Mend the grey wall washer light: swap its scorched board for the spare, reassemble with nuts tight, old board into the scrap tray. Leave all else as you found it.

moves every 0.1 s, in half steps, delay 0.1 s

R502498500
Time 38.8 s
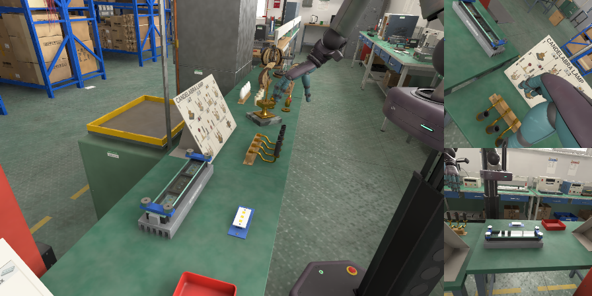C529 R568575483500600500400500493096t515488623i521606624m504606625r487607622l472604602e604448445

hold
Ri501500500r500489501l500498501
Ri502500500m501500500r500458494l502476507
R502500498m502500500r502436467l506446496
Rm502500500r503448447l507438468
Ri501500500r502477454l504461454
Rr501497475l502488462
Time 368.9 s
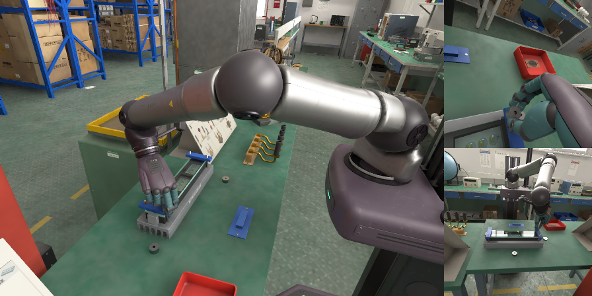C529 R470613378501600501545500411017t514529625i524560626m506561625r490542556l478542551e512524349

R503496505499638503500
R503498505499636503500e537448464
R503498505501634502500
R505496504501632502500
R505496504501630502500e559460433
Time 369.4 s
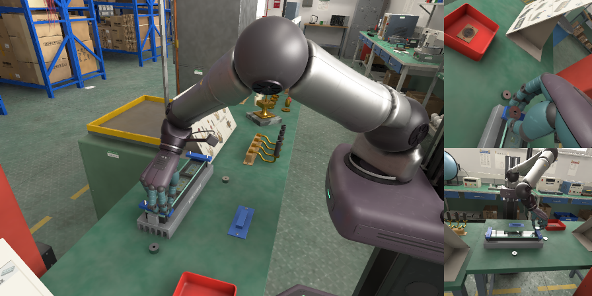C529 R469613379501600500450500413017t514529625i524560626m506561625r490542556l478542551e519513343

R505498504501626502500
R505498504501618502500t509514497m499495499r500501500
R506498506501608502500e563478436
R506498506501598502500e559482445
R505498504502590499500e553480459
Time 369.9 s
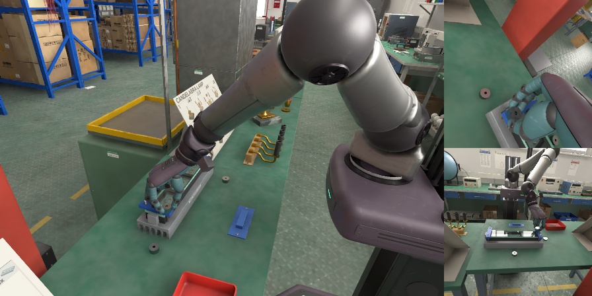C529 R469613378500600499401500484017t513529625i524559626m506562626r490543556l478542551e531505330

R504498507502584499500t504513496i498493498m500493497
R505498509502576499500
R506498511503566501500t499509497m500490496
R506498511503554501500
R505496509503534501500t497507498i500498499
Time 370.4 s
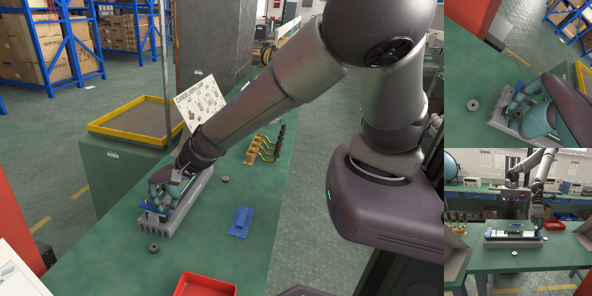C529 R469613378500600498409501542011t520533624i523555625m506564626r490543556l478542551e540498327

hold
R506498506502506499500
R506498506t497509498i499500500m499490496
hold
Rt496509497
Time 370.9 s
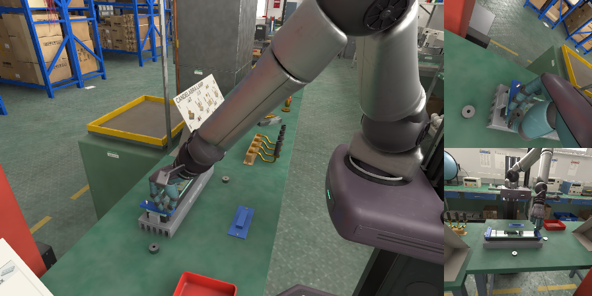C529 R469613378499600499417500556012t519532624i524555625m506563626r490543556l478542551e539493335

hold
Rt498504499m500495498
Rt501500500m500499500
Rt500498500i500502500m500502500
Rt500496500i500505500m500504500
Rt498490500i501515500m500510499r500499502l500499501
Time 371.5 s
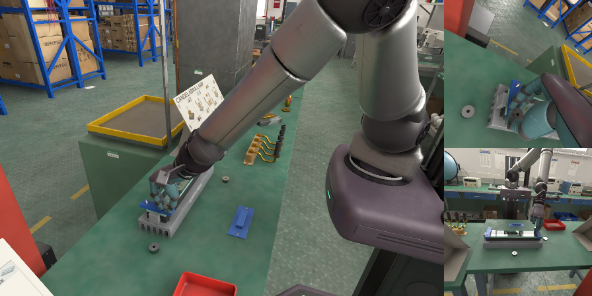C529 R469613378500600499417500556015t519531624i523556625m506564626r490543556l478542551e539492335

Rt497487500i501519499m500510499r500497503l501498505
Rt497491500i500516500m500506500r500498506l500498504
Rt498498500i500505500m500501500r500499504l501498504
Rl500499504
Rt499502500i500497500r500501504l501500504
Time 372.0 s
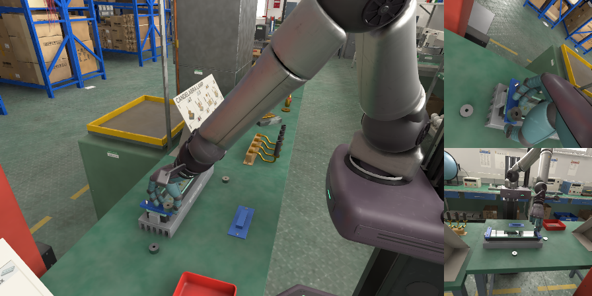C529 R470613379500600500417500556041t516519624i524575625m506574626r490540561l478539555e539492336

hold
hold
Rr500500502l500500501
Rr500499501
R504486503r500499501
R504464503500498500500
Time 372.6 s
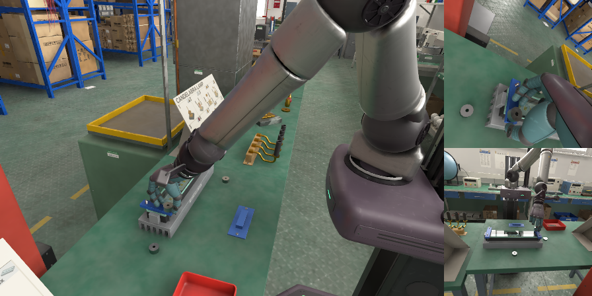C529 R470613379500600500417500556038t515520624i524573625m506573626r490541566l478539559e539492336

R502452503500486500500
R502456503500466500500
R503466501500450500500
R503476496500436500500
R501482497500418500500
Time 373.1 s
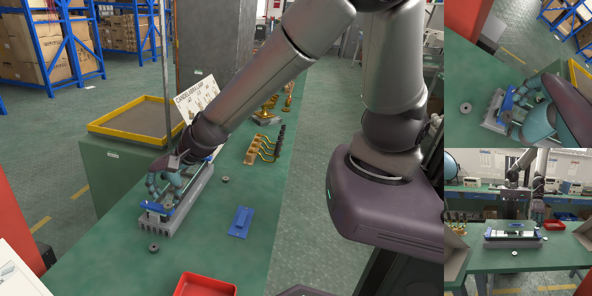C529 R470605379500600500407501538038t515520624i524573625m506573626r490540566l478539559e543487339

R501492502500402500500
R501498502498394501500e445524537
R501500502498390501500
R502500499498390501500
R504500500498388501500e439530559
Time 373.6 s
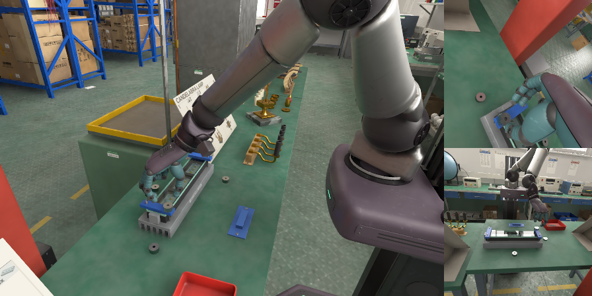C529 R469604378501600501406501467038t515520624i524573625m506573626r490540566l478539559e536492340

R504502500498388501500
R503502501497388499500
R503502501497388499500
R503502501499390498500
R503502501499390498500
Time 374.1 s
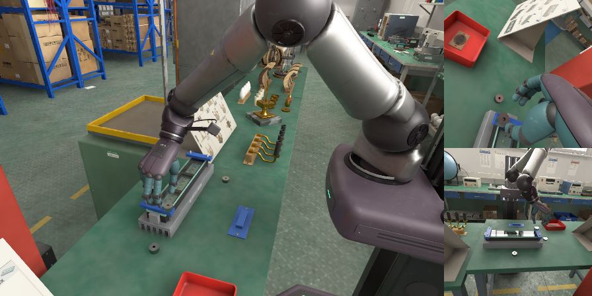C529 R469605378500600500461500408038t515520624i524573625m506573626r490540566l478539559e524499352

R503502501499390498500
R501502502499390498500
R501504497499390498500
R498510492499390498500
R493522479500390500500
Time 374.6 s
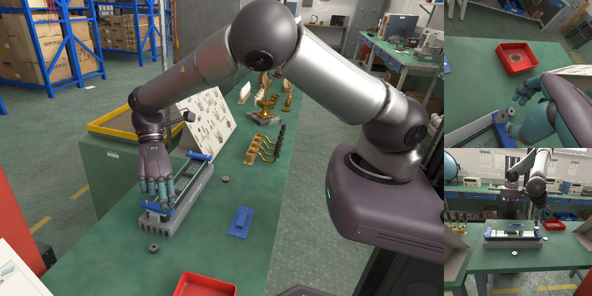C529 R469605377500600500541500409038t515520624i524573625m506573626r490540566l478539559e516509357

R486540462500390500500
R481558444500396500500
R478574435500406500500
R480580438500426500500
R487576457500452500500
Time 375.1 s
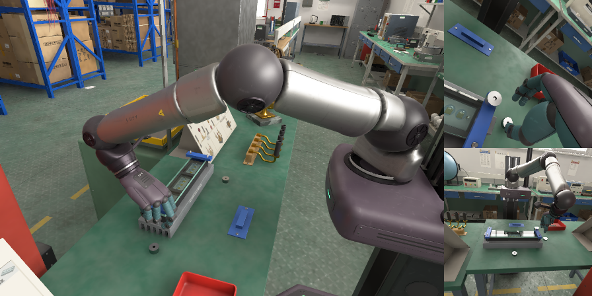C529 R465616368500600500593500462038t515520624i524573625m506573626r490540566l478539559e512523350

R494562476500474500500
R498538492
hold
hold
hold
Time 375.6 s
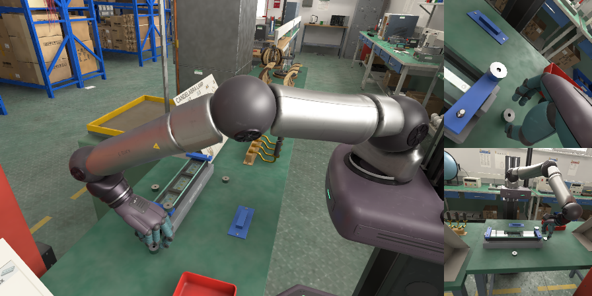C529 R463627363500600500598500478038t515520624i524573625m506573626r490540566l478539559e510534347

R503510501
R503520501
R504530500
R504530500
R504522500
hold
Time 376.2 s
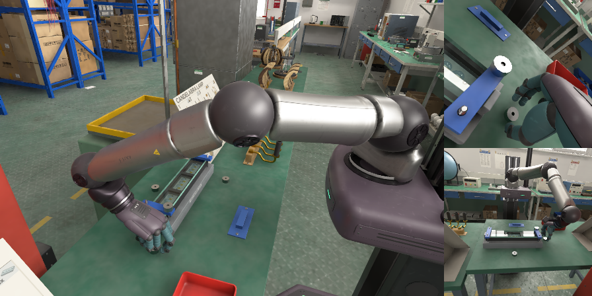C529 R464631363500600501598500478038t515520624i524573625m506573626r490540566l478539559e510536347

hold
hold
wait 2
Rt500505500i500496500m500495500
hold
Rt500505500i500496500m500495500
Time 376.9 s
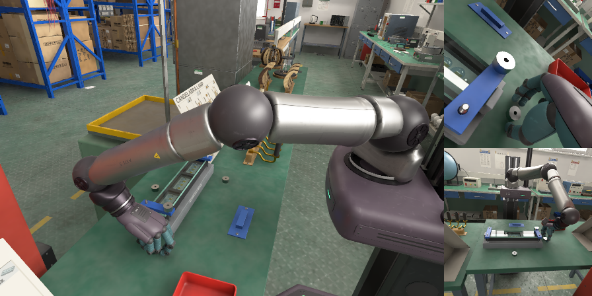C529 R464633363500600500598500478034t515522624i524571625m506571626r490540566l478539559e510537347

Rt500504500i500496500m500494500
Rt500504500i500496500m500495500
Rt500504500i500496500m500494500
Rt500504500i500496500m500494500
Rt500499500i500496500m500494500
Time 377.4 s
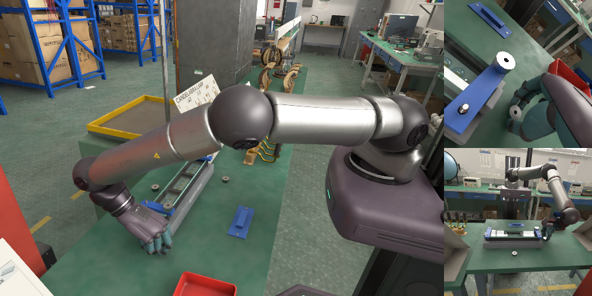C529 R464633363500600500598500478021t515528625i524565625m506563626r490540566l478539559e510537347

Rt500499500i500496500m500500499
Ri500496500
Ri500496500
Rt500503500i499500500m500499500
Rt500509498i499498499m500495499r500500499l501500499
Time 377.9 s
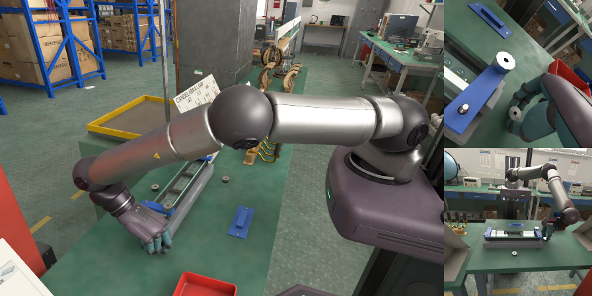C529 R464633363500600500598500478020t515526625i524561626m506563625r490540566l478539559e510537347

Rt501512497i499497498m500494498r500500497l501500497
R501494502t501510497
R501478502498498501500t501511497i499495498r500500497
R501456502t501512497i499494499m500494498r500500497l501500498
R504424503498496501500l501500498
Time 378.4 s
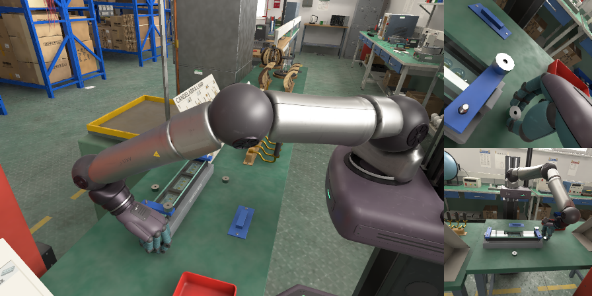C529 R464631363500600500598500479018t515529624i523561625m506561625r490540563l479539557e510537347

R503400505500490500500r500500497l500500498
R499400514500462500500i499494498r500500497l500500498
R494414522500432500500
R491444530500406500500r500501497l500501498
R491466533502392499500t501514496i499493498m499493497l500501498e530498435
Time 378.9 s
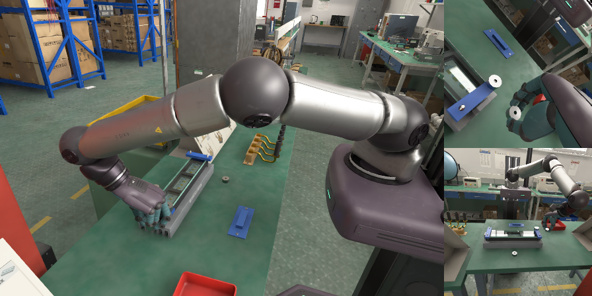C529 R463613365499600499600501504017t515529624i523561625m507561625r490540559l479539553e513526344

R489482534502388499500t501516495i499492497m499492496e542518411
R489488534502386499500t501517495r500501499l500501499e553534393
R489488534502384499500e563540387
R488488536502384499500r499502499l500501499e571546390
R488486536503384501500e572538403
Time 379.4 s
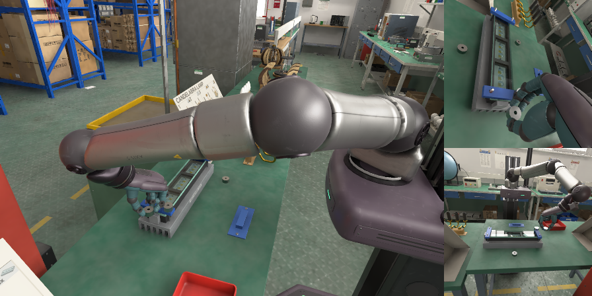C529 R460610372501600498565501576017t515529624i524561625m506561625r490541557l478541551e522529326

R486486537501384502500e568516424
R488484536501384502500e563498440
R489484538502386503500
R489486538502386503500
R488490536502390503500
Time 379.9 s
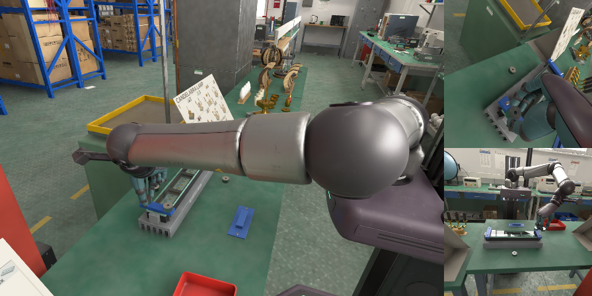C529 R457607380501600498486502599017t515529624i524561625m506561625r490543556l478542551e536530311

R492504532504408503500
R495518523504432503500
R498520513502462503500
hold
R501502502499494503500t500514496i499494498m500494498
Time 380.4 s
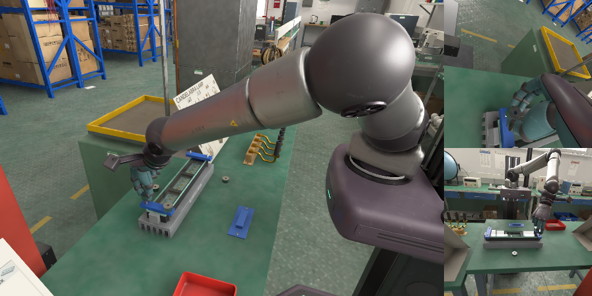C529 R455609385501600500437501577017t515529624i524561625m506561625r490543556l478542551e535511320

R503498501t500511497i499495498m500495498
hold
hold
R503504501
R503510501
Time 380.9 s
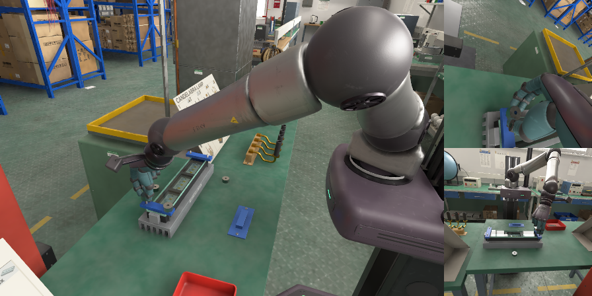C529 R455609385500600500435500576017t515529624i524561625m506561625r490543556l478542551e535510322

R501516502
R501516502
hold
R503506501
hold
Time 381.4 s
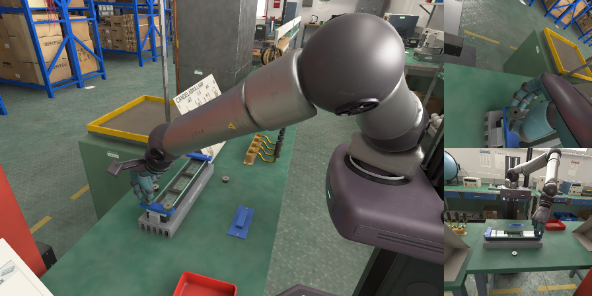C529 R455612385500600500435500576017t515529624i524561625m506561625r490543556l478542551e534511322

Rt501512497m500493498
R503498501t500511497m500494498
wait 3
R503500501
hold
hold
R503500501500542500500
R503500501500586500500
R502500499502618499500t501512497m500494497
R502500499502630499500t502514497i499494499m500493497
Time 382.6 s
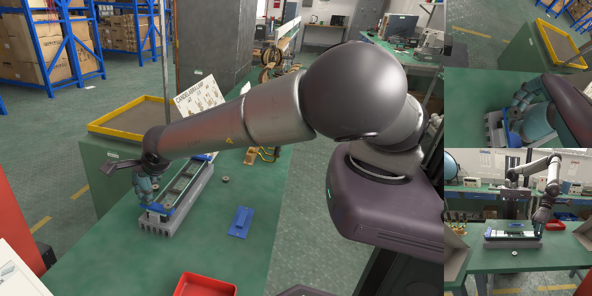C529 R455613385501600499452501588017t514529624i524561625m506561625r490543556l478542551e534521315

R503500501503632501500t503515496i499493498m499491496
R503498501503630501500t503516495m499490496
R503500501500628500500
R503500501500626500500i498492498
R503500501499624498500
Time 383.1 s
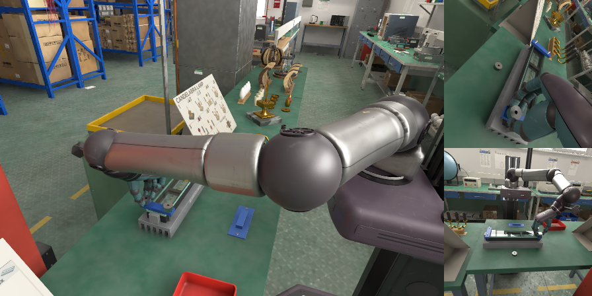C529 R455613385499600500543500590016t514530624i524561625m506562625r490543556l478542551e524543320

R503500501499624498500
R503498501497624499500
R503498501498624501500
R503500501498624501500e461474620
R503498501498626501500e471458610
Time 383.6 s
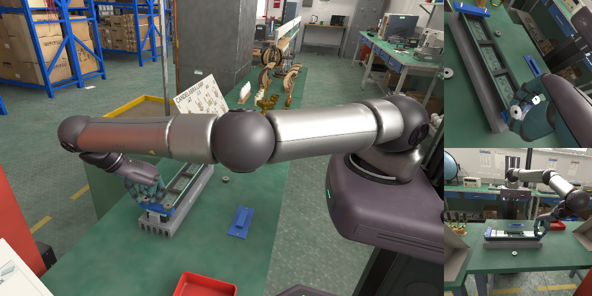C529 R455613385500600501598500522017t515530624i524561625m506562625r490543556l478542551e510545345

R503498501496630502500
R501498502496634502500
R501498502498638501500
R501498502498638501500
R501498502498638501500
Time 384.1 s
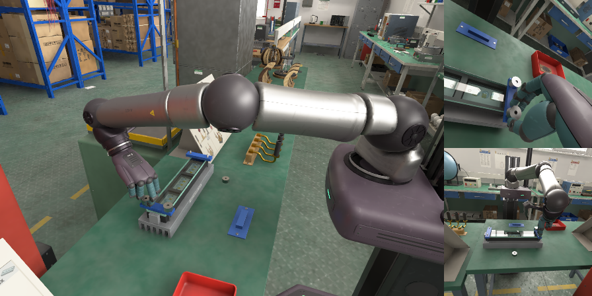C529 R455613384500600501574501433017t515529624i524561625m506561625r490543556l478542551e506536360

R501498502498636501500
R501498502498634501500
R503498501499630503500
R503498501499626503500
R503498501501622502500e539450435
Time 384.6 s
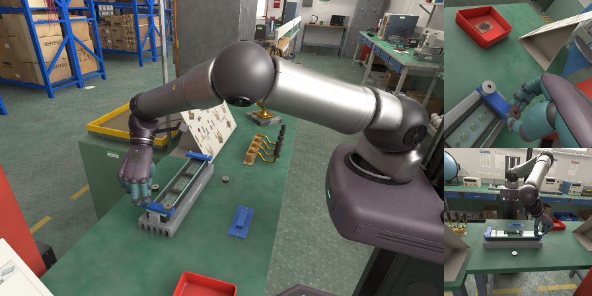C529 R455613384500600500483500401017t515529624i524561625m506561625r490543556l478542551e511522356

R503498501500620500500
R503498501500620500500
R504498503501622502500e553468418
R504500503501622502500
R504500500501622502500e560484414
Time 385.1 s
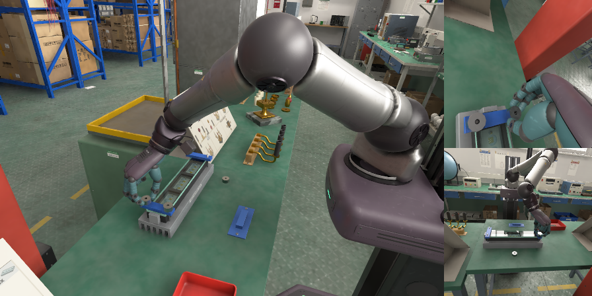C529 R455613384500600500412500453017t515529624i523560625m506561625r490543556l478542551e520512342

R504500500502618499500
R503498501503590501500e543490446
R503498501503552501500
Rt503515496i499491497
hold
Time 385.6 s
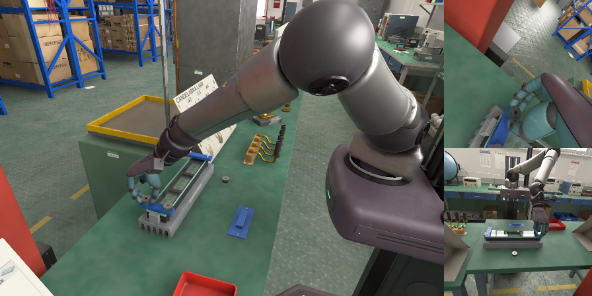C529 R455613385500600500403500525017t515530624i524561625m506561625r490543556l478542551e530508329

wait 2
Rt501510498i499494498m500494498
Rt500502500i500499500m500499500
R503498498t500498500i500502500m500501500
R503498498499488498500t500496500i500504500m500503500
R502498499499456498500t500493499i500508499m500507499r500500501l500500501
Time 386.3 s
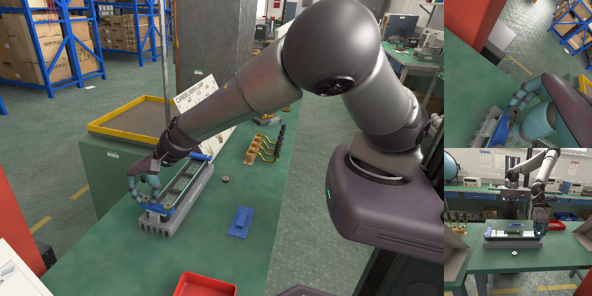C529 R455613385500600500404500528020t515528624i525563626m506563626r490543556l478542551e531508328

R500498500500418500500t500492500i500512499m500511499r500500503l500499504e462514539
R501496502500390500500t500495500i499509500m500511499r500499503l500499503
R501496502501374502500i499504500m500505500r500498507l501498505e440526577
R502496503498370501500r500499504l501499503
R504498503498368501500i500499500m500498501r500500504l500500503
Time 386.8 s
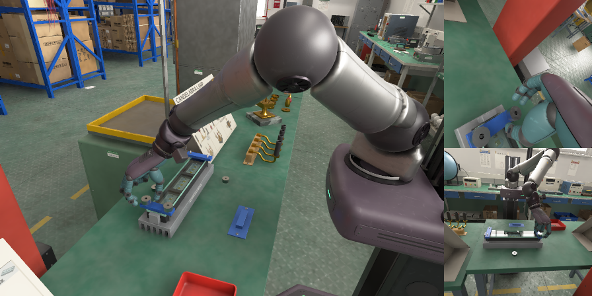C529 R455612384501600501407501464039t515521624i524574625m506575625r490541561l478540555e523510337

R505498504497368499500r500500502l500500502e444546586
R505498504497368499500r500500502
R505498504497368499500r500500502l501500501
R505498504497368499500r500500502l501500501
R504498503499364498500r500499501
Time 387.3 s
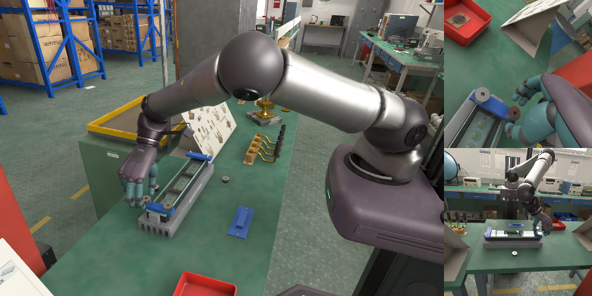C529 R455612384500600501477501403038t515520624i524573625m506573626r490541565l478540558e512519354

R504498503499362498500r500499501
R504498503499360498500l500499501
R504500503499360498500e484560520
R504500503500360500500
R503498501500362500500
